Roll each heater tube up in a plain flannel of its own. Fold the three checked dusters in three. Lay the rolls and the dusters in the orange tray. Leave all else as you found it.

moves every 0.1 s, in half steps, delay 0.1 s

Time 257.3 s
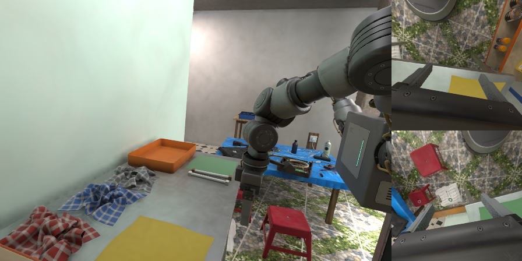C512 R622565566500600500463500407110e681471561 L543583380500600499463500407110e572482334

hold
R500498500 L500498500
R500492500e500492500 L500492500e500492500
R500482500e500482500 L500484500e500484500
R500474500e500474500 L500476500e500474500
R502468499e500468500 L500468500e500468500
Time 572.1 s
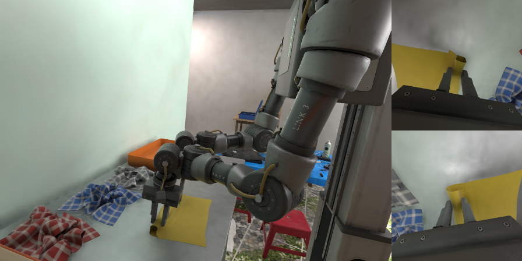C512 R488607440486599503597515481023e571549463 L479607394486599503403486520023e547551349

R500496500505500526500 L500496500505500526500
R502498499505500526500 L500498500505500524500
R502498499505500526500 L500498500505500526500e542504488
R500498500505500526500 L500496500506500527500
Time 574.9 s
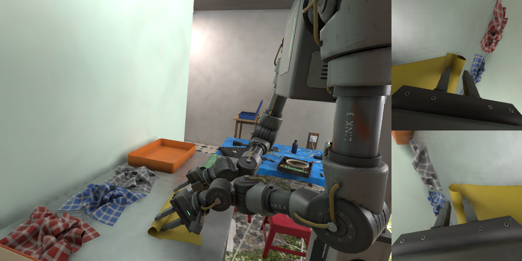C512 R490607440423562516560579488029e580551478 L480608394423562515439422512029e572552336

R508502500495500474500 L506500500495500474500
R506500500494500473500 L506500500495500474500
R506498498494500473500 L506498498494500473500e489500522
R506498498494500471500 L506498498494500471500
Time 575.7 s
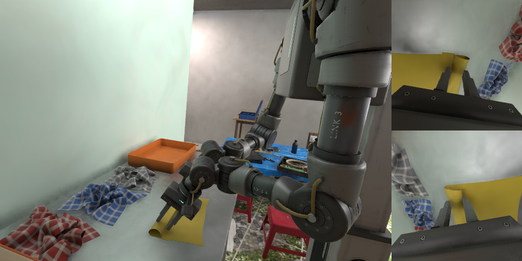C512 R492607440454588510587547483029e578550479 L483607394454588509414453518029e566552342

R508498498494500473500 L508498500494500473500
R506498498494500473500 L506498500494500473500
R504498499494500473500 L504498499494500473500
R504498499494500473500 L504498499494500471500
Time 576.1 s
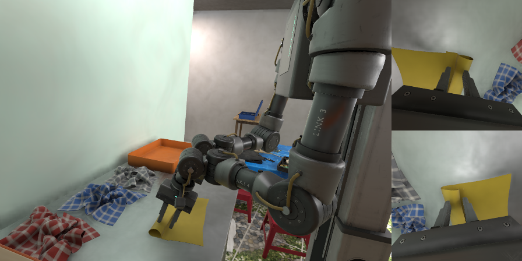C512 R494607440476597505595525481029e577551469 L485607394475597505405475519029e553552345

R504498499494500473500 L503498497494500473500
R504498499495500474500 L502498499495500474500
R504500499496500480500 L504498501496500478500
R504498499498500486500 L502498501498500486500
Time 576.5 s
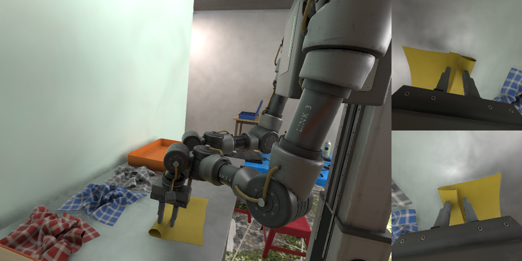C512 R495607439492600501598508481029e573550462 L485606393492600501402492520029e546551346

R502498499
L500500500499500498500
hold
hold
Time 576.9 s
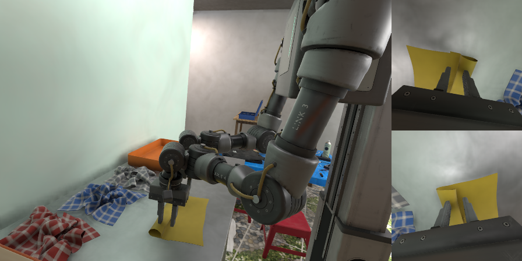C512 R495606439497600501598504481029e571549460 L485606393497600500402497520029e543551348

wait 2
L500494500500500500505
L498488501500500500512
L492490500
L490496503499500498508
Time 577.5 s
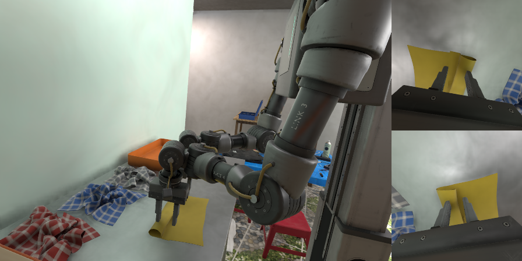C512 R495606439496600501598504481029e571549460 L485605393496600500402496520041e541550347

L485498504501500496500
L483498505501500496507
L485500504499500496500
L488502501
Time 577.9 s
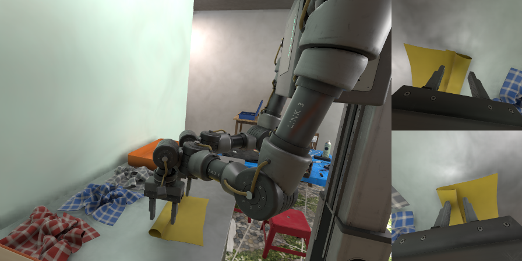C512 R495606439496600501598504481029e571549460 L482605394499600500402499520056e539550350

L494504500
L498508501
L500512500
L500514500500500500497
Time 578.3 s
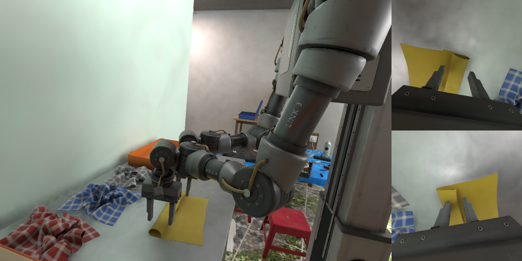C512 R495606439497600501598504481029e571549460 L481606394500600500402500520056e539549352

L502510499
L504506499
L504504499500500500497
L504502499
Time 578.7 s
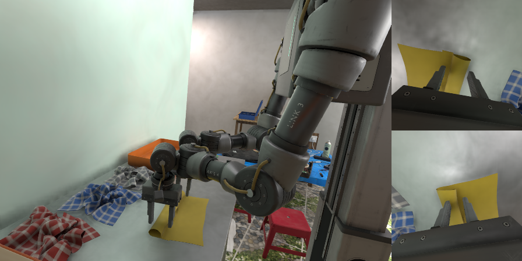C512 R495606439497600501598504481029e571549460 L481608394500600500402500520051e541550353

L502500499500500500497
hold
L500500500500500500497
hold
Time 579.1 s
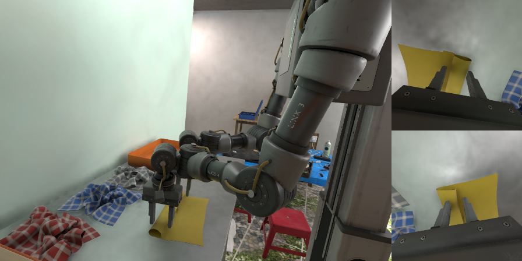C512 R495606439497600501598504481029e571549460 L481608394500600500402500520045e541550353

L500500500500500500497
hold
L501500502500500500497
hold
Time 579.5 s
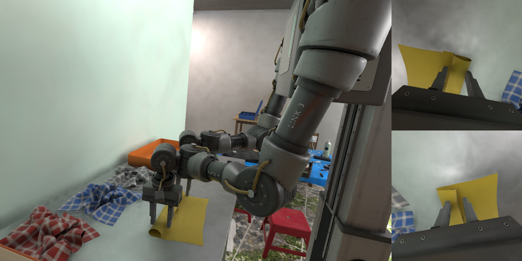C512 R495606439496600501598504481029e571549460 L481608394500600500402500520039e541550353

L500500500500500500497
hold
L500500500500500500497
hold
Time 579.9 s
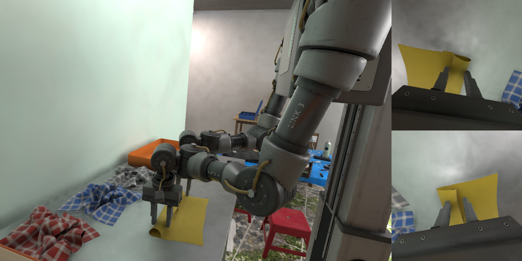C512 R495606439497600501598504481029e571549460 L481608394500600500402500520033e541550353

L500500500500500500497
hold
L500500500500500500497
hold
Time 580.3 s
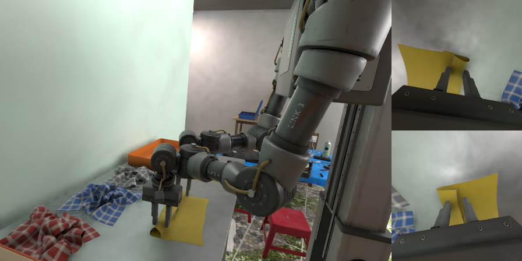C512 R495606439497600501598504481029e571549460 L481608394500600500402500520027e541550353

L500500500500500500497
hold
L500498500500500500497
hold
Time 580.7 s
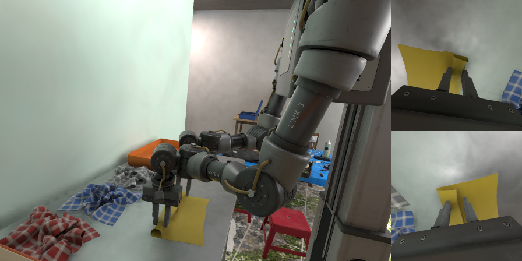C512 R495606439497600501598504481029e571549460 L481608394500600500402500520023e541550353

hold
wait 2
R498494501500500500508
R496490501
R492492502
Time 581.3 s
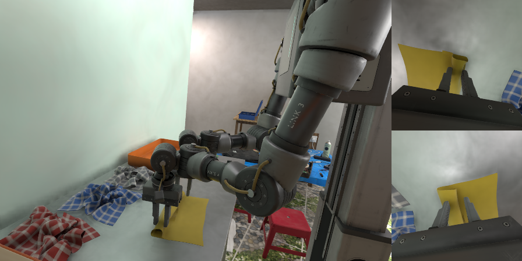C512 R494605439496600501598504481037e571549461 L481608394500600500402500520023e541550353

R490496503499500498500
R486498502499500496500
R484500502499500496500
R484500502499500496500
